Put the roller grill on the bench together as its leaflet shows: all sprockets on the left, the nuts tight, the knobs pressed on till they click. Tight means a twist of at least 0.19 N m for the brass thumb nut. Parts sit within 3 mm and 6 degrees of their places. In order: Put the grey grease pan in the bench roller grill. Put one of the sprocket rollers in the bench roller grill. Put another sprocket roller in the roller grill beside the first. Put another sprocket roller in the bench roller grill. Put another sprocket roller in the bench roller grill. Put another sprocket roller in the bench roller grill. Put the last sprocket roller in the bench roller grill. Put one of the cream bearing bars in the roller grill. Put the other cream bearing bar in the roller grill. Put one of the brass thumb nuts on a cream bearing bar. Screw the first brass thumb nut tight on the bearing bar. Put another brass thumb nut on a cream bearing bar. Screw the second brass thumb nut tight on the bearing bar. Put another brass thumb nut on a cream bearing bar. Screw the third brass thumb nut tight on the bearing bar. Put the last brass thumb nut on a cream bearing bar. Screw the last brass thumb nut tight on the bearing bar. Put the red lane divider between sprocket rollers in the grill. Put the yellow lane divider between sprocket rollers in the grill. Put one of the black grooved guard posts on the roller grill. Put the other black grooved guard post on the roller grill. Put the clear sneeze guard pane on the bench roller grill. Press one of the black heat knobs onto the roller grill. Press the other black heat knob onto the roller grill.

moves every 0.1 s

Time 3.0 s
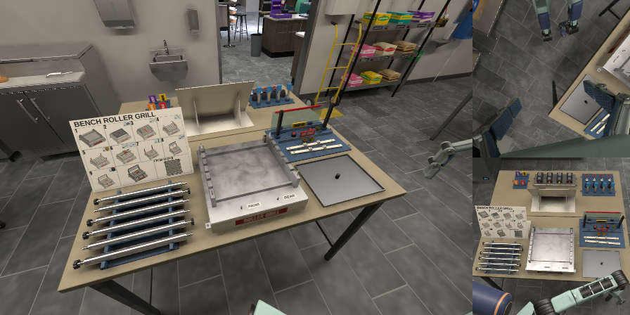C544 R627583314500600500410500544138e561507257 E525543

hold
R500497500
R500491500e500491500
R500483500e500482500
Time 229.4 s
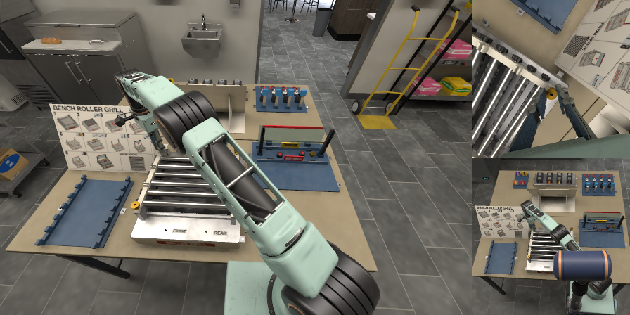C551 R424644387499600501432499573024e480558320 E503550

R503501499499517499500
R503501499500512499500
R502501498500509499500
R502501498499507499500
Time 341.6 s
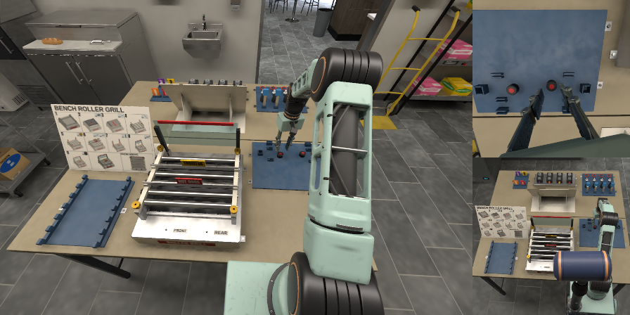C551 R559666406500600499402500481039e550545334 E503550

R500524501
R500523500
R500521500
R500513500
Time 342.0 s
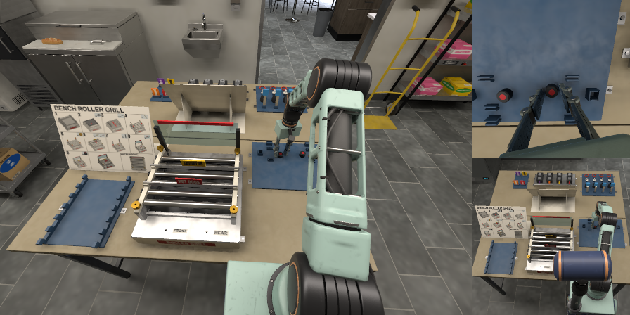C551 R559675406500600499402500481039e551551337 E503550

hold
hold
R500499500501500500480
R500500500
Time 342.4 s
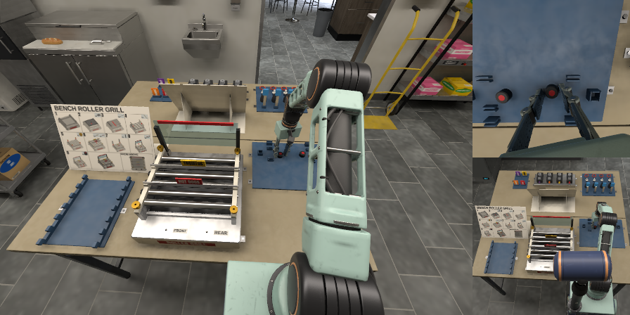C551 R559676406500600500402500481036e551551337 E503550

hold
hold
hold
hold
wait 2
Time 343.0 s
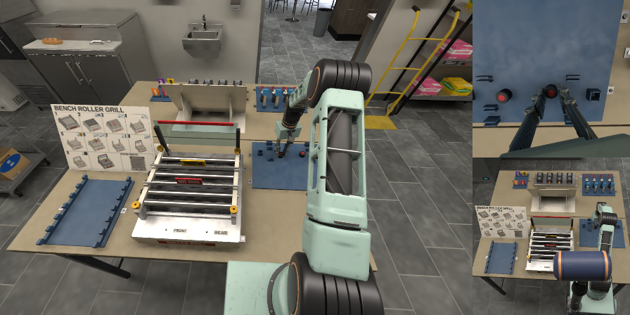C551 R559676406500600500402500481028e551551337 E503550

R498485498500499499500
R493471493500497499500
R480467478499492500500
R467472464499488500500
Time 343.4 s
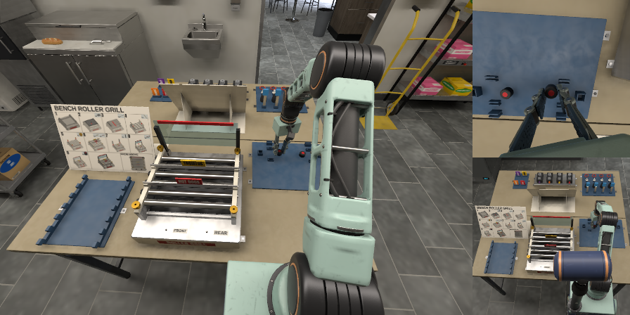C551 R553665399500600500404500473028e548542332 E503550

R461475457499486500500
R460476456499485500500
R460476456499485500500
R461476456499486500500
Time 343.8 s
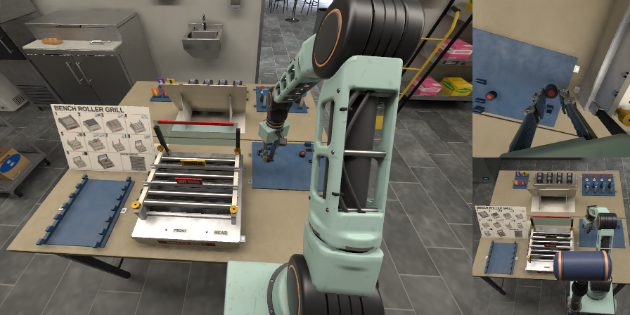C551 R538656384501600501411501455028e541525319 E503550

R460476456498485500500
R461476456498485500500
R461477456499485500500
R460477456499485500500
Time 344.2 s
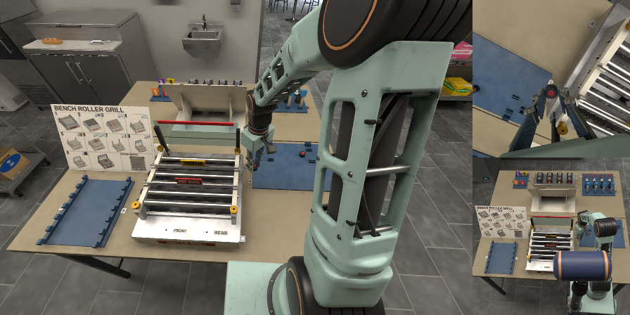C551 R519644362501600501425501434028e535514303 E503550

R460477457498486500500
R459478459498486500500
R454484462499485501500
R449491464499484501500
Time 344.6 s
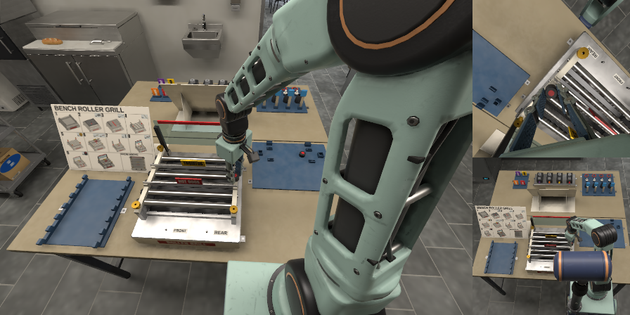C551 R499636345500600501441501419028e531507288 E503550

R447497467499484500500
R447502468499485500500
R446507466499485501500
R448511467499485501500
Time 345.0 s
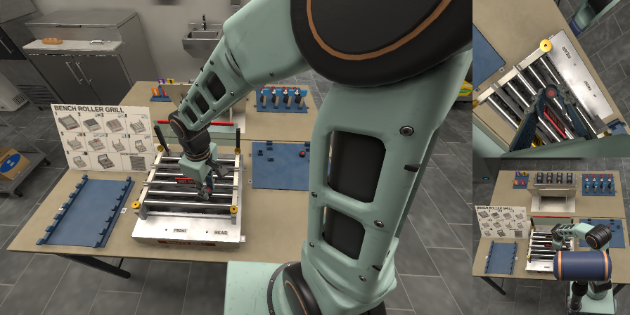C551 R476638331501600500461500408028e524508287 E503550

R448515467500484501500
R448517468500485501500
R449519468500485501500
R452521468499486501500
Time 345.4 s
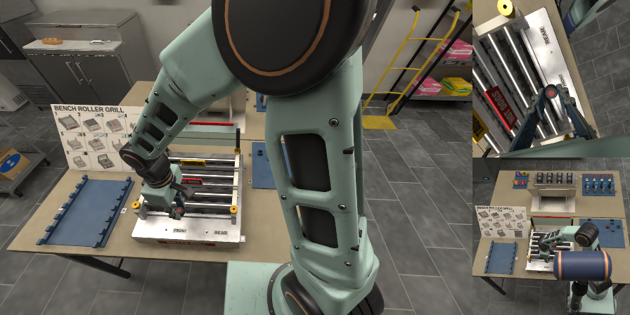C551 R456644319501600500481501402028e512513293 E503550

R460521474500488501500
R471518482500492501500
R485515491500496502500
R495512497
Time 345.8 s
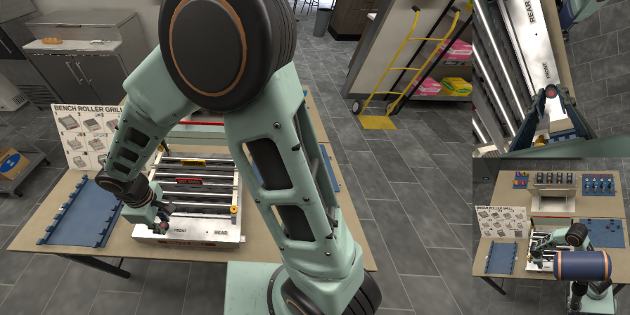C551 R443653311500600500494500400028e501519296 E503550

R500507500
R501503500500500500500
R501502500
hold
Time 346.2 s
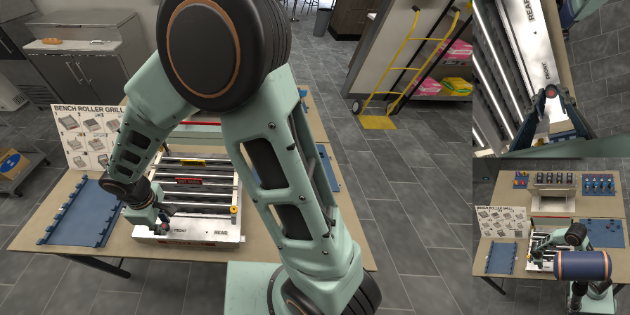C551 R443655311500600500494500400028e500519297 E503550

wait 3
R499500501
R497501501
R497502501
R498504501
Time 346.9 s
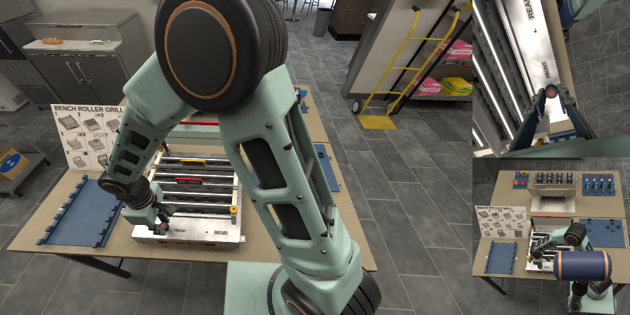C551 R442655311500600500494500400028e500520298 E503550

R500505500
R500506500
R500505500
R500505500
